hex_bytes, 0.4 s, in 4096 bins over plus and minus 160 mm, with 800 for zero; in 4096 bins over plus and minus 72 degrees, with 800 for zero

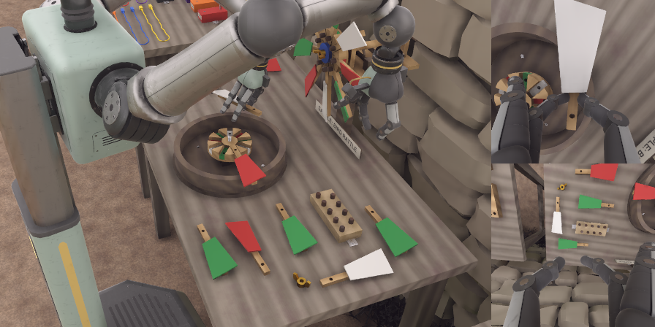R 280 677 950, 0 100 0, -51 0 86, 24, tips 0 -22 145, 23 100 131, 0 19 146, -23 100 131. L 10 924 1416, -19 98 6, 67 8 74, 9, tips 0 15 144, 23 -84 143, 0 -12 146, -23 -79 145. Base. Camera 1049, 0 63 77, 100 -1 0

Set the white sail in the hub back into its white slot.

8057FE7FE800800800CFA8008008008008008008008008008008008008595B68CE72E868BB4FFF800800800800800800800800800800800800800800800
